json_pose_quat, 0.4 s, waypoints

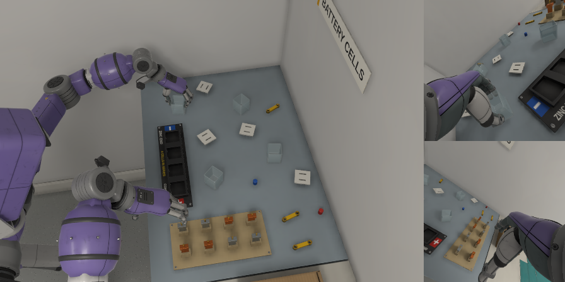R 504 -25 290, 0 0 -100, 100 0 0, 96, tips 15 -12 123, 21 106 124, 4 106 125, -13 107 122. L 558 528 68, 0 1 -100, -98 19 0, 43, tips 16 -17 124, 23 -75 125, 6 -75 125, -10 -41 58. Base. Camera 625 -453 1179, 3 58 -82, 99 -10 -4
{"right": {"position": [0.504, -0.025, 0.290], "rotation": [0.000, 0.707, 0.707, 0.000], "gripper": 0.096, "thumb": [0.015, -0.012, 0.123], "index": [0.021, 0.106, 0.124], "middle": [0.004, 0.106, 0.125], "ring": [-0.013, 0.107, 0.122]}, "left": {"position": [0.558, 0.528, 0.068], "rotation": [0.003, -0.636, 0.772, 0.004], "gripper": 0.043, "thumb": [0.016, -0.017, 0.124], "index": [0.023, -0.075, 0.125], "middle": [0.006, -0.075, 0.125], "ring": [-0.010, -0.041, 0.058]}, "base": [0.000, 0.000, 0.000]}

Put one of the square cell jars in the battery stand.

{"right": {"rotation": [0.001, 0.707, 0.707, 0.001]}, "left": {"position": [0.530, 0.434, 0.087], "rotation": [0.001, -0.702, 0.712, -0.001], "gripper": 0.028, "thumb": [0.017, -0.035, 0.121], "index": [0.023, -0.065, 0.123], "middle": [0.006, -0.065, 0.122], "ring": [-0.010, -0.042, 0.057]}}
